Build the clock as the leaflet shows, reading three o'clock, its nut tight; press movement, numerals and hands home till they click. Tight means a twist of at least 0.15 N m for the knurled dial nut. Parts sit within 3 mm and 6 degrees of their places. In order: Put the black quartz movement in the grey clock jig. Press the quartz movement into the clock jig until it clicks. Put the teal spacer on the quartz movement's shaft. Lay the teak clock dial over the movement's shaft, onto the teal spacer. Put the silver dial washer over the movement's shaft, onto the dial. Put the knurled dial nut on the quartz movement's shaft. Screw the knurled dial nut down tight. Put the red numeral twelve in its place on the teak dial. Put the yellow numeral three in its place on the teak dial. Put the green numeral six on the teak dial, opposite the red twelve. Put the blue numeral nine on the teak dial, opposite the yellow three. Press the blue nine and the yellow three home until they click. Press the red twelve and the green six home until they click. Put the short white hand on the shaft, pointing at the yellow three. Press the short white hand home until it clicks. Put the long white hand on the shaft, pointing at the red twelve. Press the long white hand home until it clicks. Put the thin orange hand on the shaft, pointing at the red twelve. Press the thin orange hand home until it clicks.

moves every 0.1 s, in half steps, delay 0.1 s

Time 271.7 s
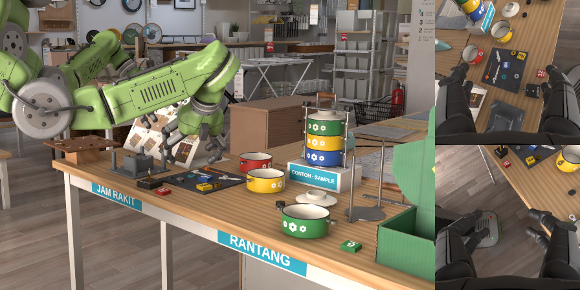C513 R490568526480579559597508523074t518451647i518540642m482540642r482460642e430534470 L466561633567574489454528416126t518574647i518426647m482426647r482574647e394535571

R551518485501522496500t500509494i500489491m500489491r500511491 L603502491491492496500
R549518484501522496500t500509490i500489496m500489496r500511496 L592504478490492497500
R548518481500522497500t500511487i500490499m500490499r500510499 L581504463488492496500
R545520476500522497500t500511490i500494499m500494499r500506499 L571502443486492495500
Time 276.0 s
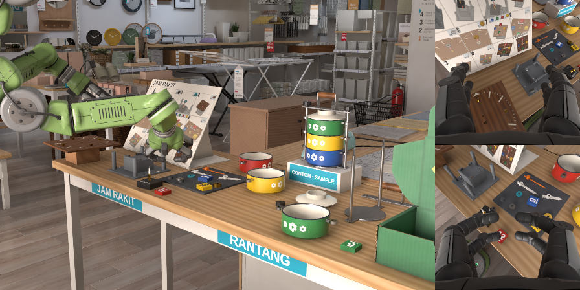C513 R466589613501566575600500499024t518480631i518520630m482520630r482480630e393545543 L403565696574564519525500403126t518574647i518426647m482426647r482574647e323538616

B497525530
R505500496502500501500 B498515518
R505502496
hold
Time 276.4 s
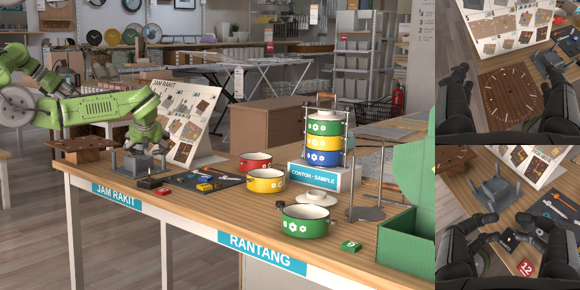C513 R450589630493566575600500509024t518480631i518520630m482520630r482480630e384545554 L379565707572564526534500406126t518574647i518426647m482426647r482574647e307538619

hold
hold
hold
hold
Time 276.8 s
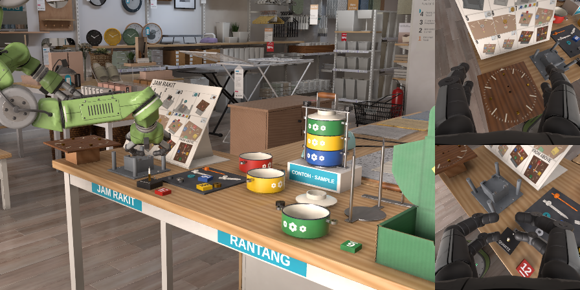C513 R452589630493565575600501509024t518480631i518520630m482520630r482480630e384545553 L381564706572565526534500406126t518574647i518426647m482426647r482574647e307538619

R496508499
R498524499
R501538498
R503548500
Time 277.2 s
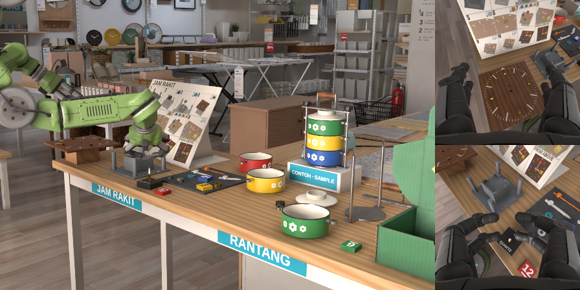C513 R451592630493566575600500509024t518480631i518520630m482520630r482480630e384546554 L380565707572564526534500406126t518574647i518426647m482426647r482574647e307538619

R501550498
R500546497501498498500
R498538499
R498530499
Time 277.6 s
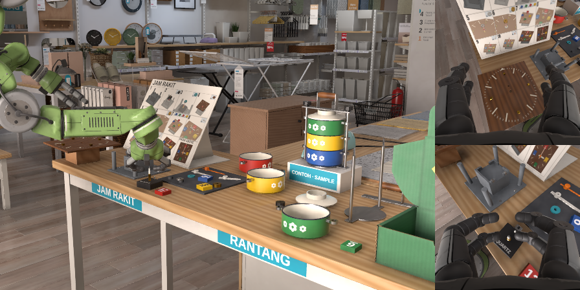C513 R451602630492565575600500510024t518480631i518520630m482520630r482480630e385548554 L380565706572564526534500406126t518574647i518426647m482426647r482574647e307538619

R497522498
R500512497
hold
hold
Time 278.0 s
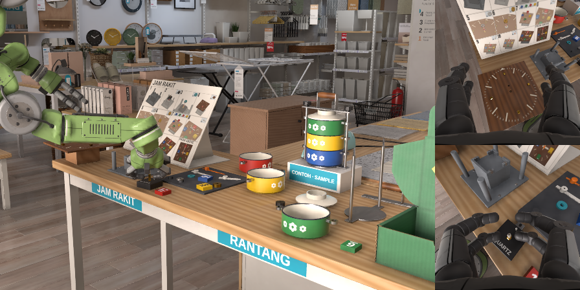C513 R451607630493565576600500510024t518480631i518520630m482520630r482480630e386549554 L380564706572564526534500406126t518574647i518426647m482426647r482574647e307538619

hold
hold
hold
R501500498
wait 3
